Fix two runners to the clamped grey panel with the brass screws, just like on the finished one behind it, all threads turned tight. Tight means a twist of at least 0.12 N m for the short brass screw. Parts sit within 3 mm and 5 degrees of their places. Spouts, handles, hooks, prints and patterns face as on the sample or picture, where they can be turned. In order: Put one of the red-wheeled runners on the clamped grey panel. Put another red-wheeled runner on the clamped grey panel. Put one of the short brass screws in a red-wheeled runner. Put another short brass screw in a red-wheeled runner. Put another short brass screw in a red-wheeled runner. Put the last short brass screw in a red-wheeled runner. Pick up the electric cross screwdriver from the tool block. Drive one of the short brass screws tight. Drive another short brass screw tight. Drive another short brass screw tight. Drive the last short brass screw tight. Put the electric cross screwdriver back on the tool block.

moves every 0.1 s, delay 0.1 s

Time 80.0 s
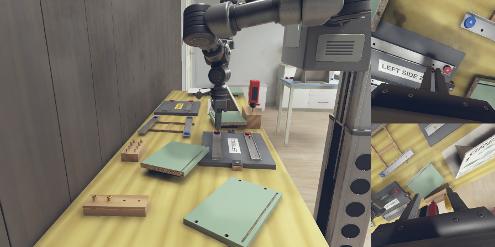C517 R549530584500600500541500591064e586443628 L534586505500600500497500600009e511490455

hold
hold
L500505500
L500509500
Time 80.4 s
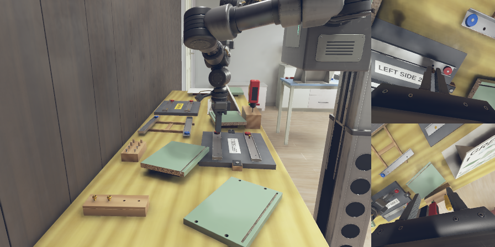C517 R549530583500600500541500591064e586443628 L534588505500600500498500600009e511491455

L500509499
L499507499
L499505500
L500504500500501500500
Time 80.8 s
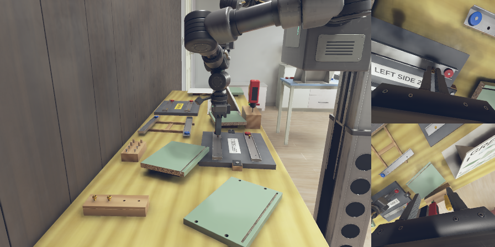C517 R549530583500600500541500591064e587443628 L534591505500600500498500600009e512493456

L500502500500508500500
L500502501500515500500
L500502501500518500500
L500502500500518500500
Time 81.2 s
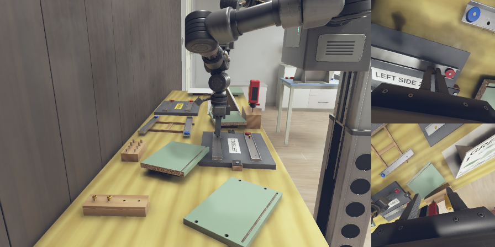C517 R549530583500600500541500591064e587443628 L534592504500600500509500600009e512493456

L500502500500511500500
L500502500500504500500
hold
hold
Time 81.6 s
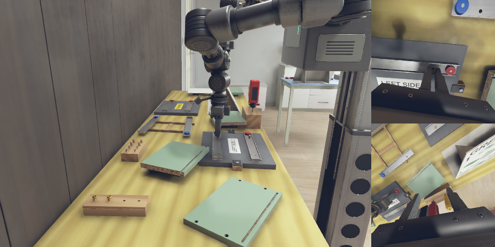C517 R549530584500600500541500591064e587443628 L534592505500600500525500597009e512492457

L500500500
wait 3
L500500500500500500510
hold
hold
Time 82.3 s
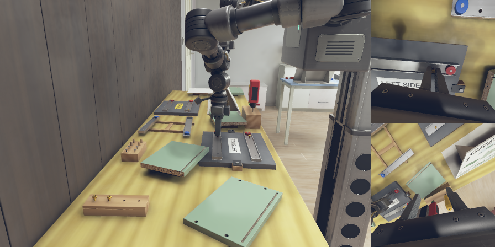C517 R549530583500600500541500591064e587443628 L534592505500600500525500597013e512492457

hold
L500496499
L499487498
L494479491501499500500
